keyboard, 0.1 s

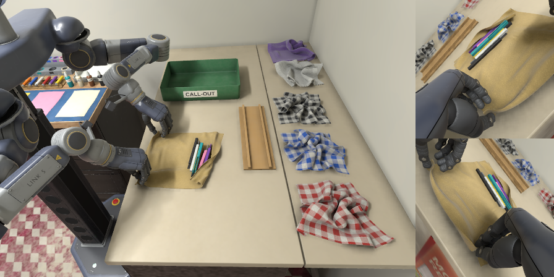R -251 610 486, 0 100 0, 92 0 38, 0, tips 15 41 125, 22 52 126, 5 49 125, -13 47 122, -28 49 109. L -218 618 680, 0 100 0, -95 0 30, 15, tips 15 -33 124, 21 -64 125, 4 -63 125, -12 -60 122, -28 -63 109. Base. Camera 641, -5 70 72, 100 7 0

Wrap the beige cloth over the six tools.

L> r5 z18 thumb 0 1 -1 little 0 -3 0
